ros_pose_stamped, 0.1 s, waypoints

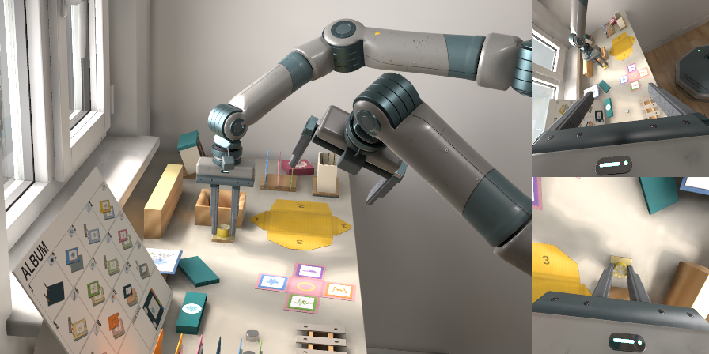R 705 -435 23, 0 -1 -100, 93 -36 0, 30. L 656 56 338, -7 -73 -68, -84 41 -36, 128. Base. Camera 1132 1141 784, -29 -89 -36, -95 29 6
right_pose: {position: {x: 0.7054, y: -0.4352, z: 0.0235}, orientation: {x: 0.823, y: 0.568, z: -0.002, w: 0.002}}
right_gripper: {position: 0.0303}
left_pose: {position: {x: 0.6559, y: 0.0562, z: 0.3381}, orientation: {x: 0.424, y: -0.812, z: 0.338, w: 0.217}}
left_gripper: {position: 0.1280}
base: {forward: 0.0000, left: 0.0000, turn_left: 0.000}

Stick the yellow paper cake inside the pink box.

right_pose: {position: {x: 0.7007, y: -0.4240, z: 0.0469}, orientation: {x: 0.823, y: 0.567, z: -0.004, w: 0.001}}
right_gripper: {position: 0.0245}
left_pose: {position: {x: 0.6562, y: 0.0564, z: 0.3379}, orientation: {x: 0.424, y: -0.812, z: 0.338, w: 0.217}}
base: {forward: 0.0000, left: -0.0003, turn_left: 0.000}
